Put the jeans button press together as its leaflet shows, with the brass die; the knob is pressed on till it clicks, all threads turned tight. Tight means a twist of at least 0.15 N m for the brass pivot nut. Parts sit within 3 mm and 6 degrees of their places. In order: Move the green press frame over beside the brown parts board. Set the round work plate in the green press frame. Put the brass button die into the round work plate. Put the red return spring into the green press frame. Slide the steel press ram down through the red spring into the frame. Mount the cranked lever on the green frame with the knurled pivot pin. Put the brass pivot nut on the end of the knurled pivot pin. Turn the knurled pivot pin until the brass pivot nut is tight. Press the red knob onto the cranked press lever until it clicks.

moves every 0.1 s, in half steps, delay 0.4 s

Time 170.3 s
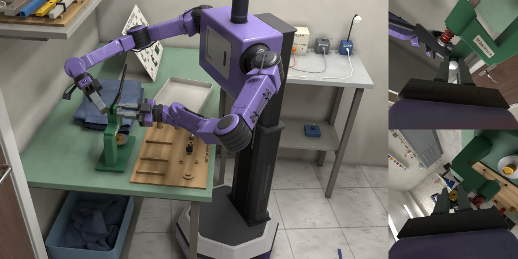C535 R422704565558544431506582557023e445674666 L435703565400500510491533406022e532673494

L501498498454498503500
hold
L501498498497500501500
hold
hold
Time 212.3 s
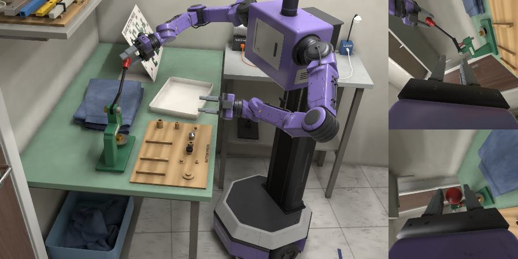C535 R432686628423539449520590539049e509671732 L510706585401497511491576435036e603676510

R500500500500500500460
R500498500500500500490
R500498500500500500490
R500498500500500500490 L500500500
hold
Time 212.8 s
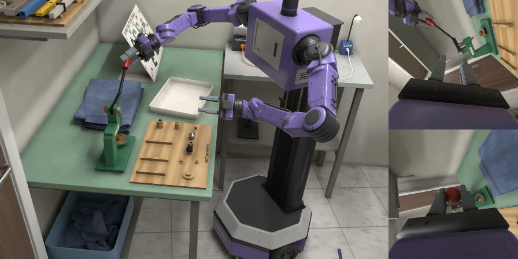C535 R432686628423539449521590538035e509671732 L510706584401497511491576435036e603676510

hold
R502500501
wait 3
R499498502
R498498503
hold
R498498503
R499498504
hold
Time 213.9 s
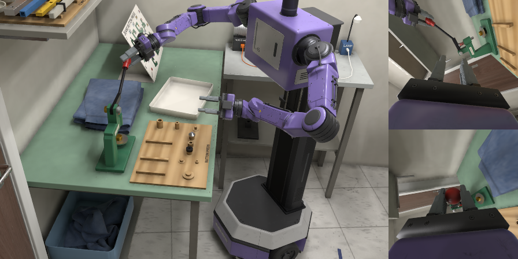C535 R432686628423539449521590538035e509671732 L510706584401497511491576435036e603676510

hold
R501498503500502500514
hold
hold
hold
hold
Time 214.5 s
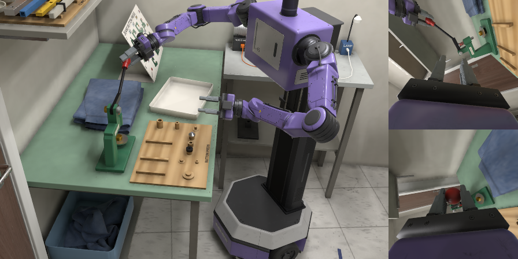C535 R432686628424539449521590538035e509671732 L510706584401497511491576435036e603676510

hold
hold
hold
R514492507
R528486516
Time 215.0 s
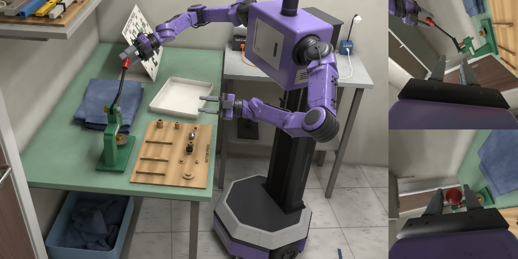C535 R432686629423539450521590538049e509671732 L510706584401497511491576435036e603676510

R544478527
R553472536
R558464546503502499500
R557458555506506499500
R550456562507506497500
R541458564507506497500 L500500500
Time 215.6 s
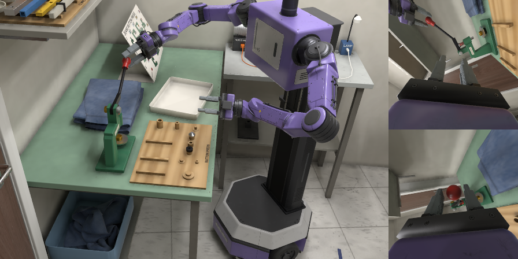C535 R437683632423539450521590538049e512668738 L510706584401497511491576435036e603676510

R529464553507504497500
R520468538506504499500
R511480519
hold
hold
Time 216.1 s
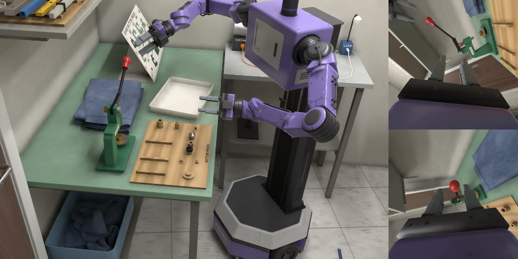C535 R448675644422542454523588541049e521658748 L510706585401497511490576435036e603676510

hold
hold
R500498500
hold
hold
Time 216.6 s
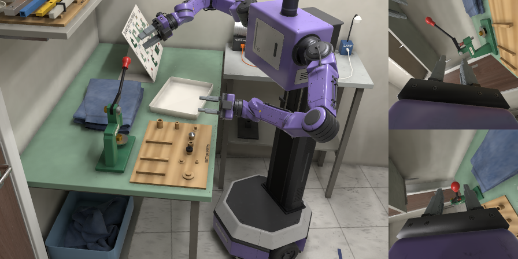C535 R450672648421543456524587542049e523656750 L510706585401497511491576435036e603677510

hold
hold
hold
hold
hold
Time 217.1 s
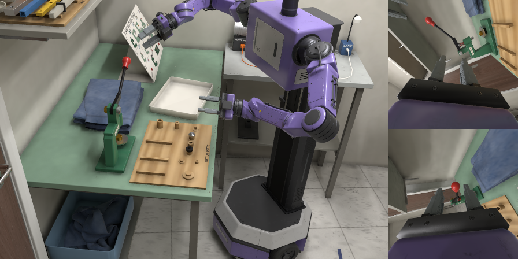C535 R450671648421543456524587542049e523656750 L510706585401497511491576435036e603677510

hold
hold
hold
hold
hold
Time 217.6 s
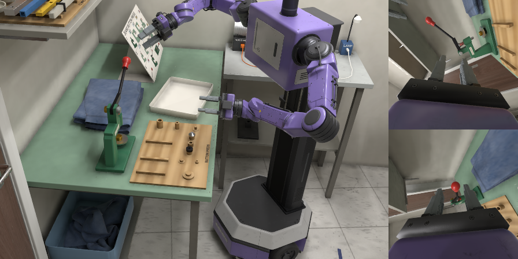C535 R450671648421543456524587542049e523656750 L510706585401497511491576435036e603677510

done
